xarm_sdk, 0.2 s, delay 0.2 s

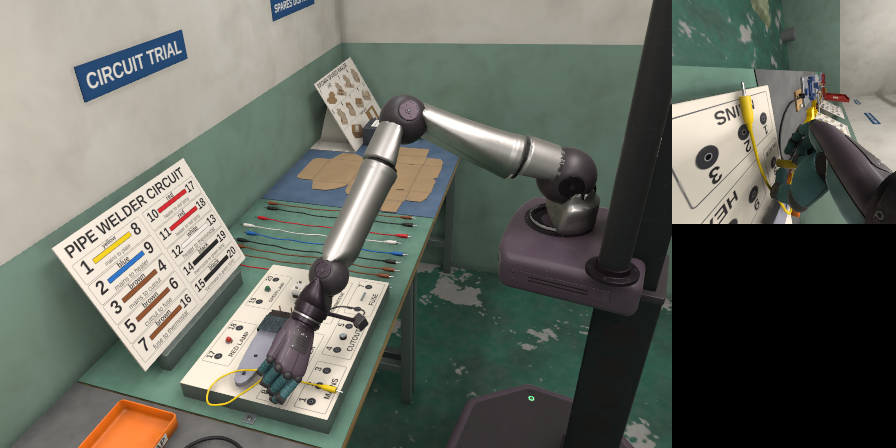R 445 552 834, 54 32 -78, -50 87 0, 11, tips 17 28 106, 17 66 108, 6 43 74, -10 39 69, -21 39 60. Base. Camera -59 1083 1591, 46 -73 -50, -86 -50 -7
arm.set_servo_cartesian([445.3, 552.2, 834.2, 179.7, 39.0, -150.3])
arm.set_gripper_position(99)
arm.move_thumb(17.4, 28.4, 106.2)
arm.move_index(17.4, 65.8, 107.6)
arm.move_middle(6.0, 43.3, 74.2)
arm.move_ring(-10.2, 39.3, 69.2)
arm.move_little(-21.5, 39.3, 59.7)
base.move(0.0, 0.0, 0.0)

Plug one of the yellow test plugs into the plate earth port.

arm.set_servo_cartesian([445.3, 553.1, 843.5, 179.8, 20.6, -150.0])
arm.move_thumb(17.7, 28.8, 106.6)
arm.move_index(17.4, 65.2, 107.5)
arm.move_middle(5.8, 43.7, 74.5)
arm.move_ring(-9.2, 39.3, 68.3)
arm.move_little(-21.3, 39.4, 59.7)
base.move(0.1, -0.1, 0.0)
